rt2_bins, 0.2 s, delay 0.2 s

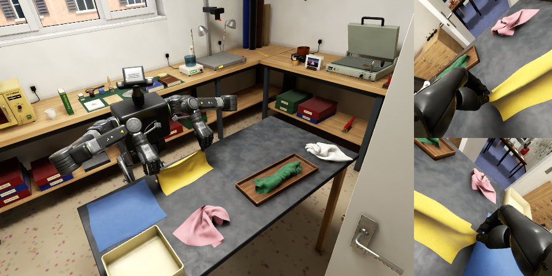R 454 -128 110, 0 0 -100, 100 -1 0, 0, tips 16 41 125, 20 54 126, 3 46 125, -12 47 121, -28 49 109. L 453 136 110, -1 0 -100, -100 0 1, 0, tips 15 -43 124, 21 -54 127, 5 -42 123, -13 -47 122, -28 -48 109. Base. Camera 1318 -406 823, -70 46 -54, 59 80 -8

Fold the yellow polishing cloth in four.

0 125 128 138 128 128 128 255 128 128 129 128 128 128 128 128 128 128 128 128 128 128 128 125 129 138 128 128 128 254 128 128 128 128 128 128 128 128 128 128 128 128 128 128 128 128 128 128
